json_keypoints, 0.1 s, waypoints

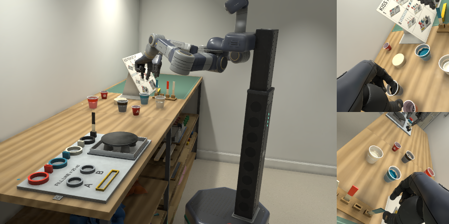R 592 -75 156, 0 0 -100, -18 98 0, 14, tips 15 26 125, 15 67 126, 6 44 74, -10 41 66, -22 39 60. L 461 276 214, 2 1 -100, -92 38 -2, 14, tips 16 -26 125, 16 -68 126, 7 -44 74, -10 -40 66, -21 -39 60. Base. Camera -474 1727 538, 45 -84 -29, -87 -48 4
{"right": {"points": [592.3, -74.1, 276.0, 595.5, -91.4, 156.1, 589.5, -57.7, 155.9], "thumb": [15.3, 26.3, 124.7], "index": [15.1, 67.5, 125.6], "middle": [6.0, 43.6, 74.5], "ring": [-9.9, 40.6, 66.1], "little": [-21.5, 39.1, 59.8]}, "left": {"points": [458.1, 275.5, 333.6, 444.6, 283.0, 213.4, 476.4, 269.9, 213.9], "thumb": [15.5, -26.3, 124.7], "index": [15.5, -67.8, 125.8], "middle": [6.5, -43.7, 73.8], "ring": [-9.5, -40.2, 66.0], "little": [-20.9, -39.1, 59.5]}, "base": [0.0, 0.0, 0.000]}

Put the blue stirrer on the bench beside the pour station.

{"right": {"points": [593.2, -74.0, 276.0, 595.3, -91.3, 156.1, 589.6, -57.8, 155.9], "thumb": [15.1, 26.5, 124.7], "index": [14.5, 67.4, 125.6], "middle": [5.9, 43.6, 74.8], "ring": [-10.1, 40.1, 65.4], "little": [-21.2, 39.3, 58.7]}, "left": {"points": [463.2, 187.0, 323.6, 451.0, 198.2, 203.5, 477.3, 176.0, 203.7], "thumb": [15.6, -26.3, 124.8], "index": [15.4, -68.1, 125.7], "middle": [6.4, -43.8, 73.5], "ring": [-9.5, -40.3, 64.6], "little": [-20.8, -39.3, 60.0]}, "base": [-0.2, 0.2, 0.000]}
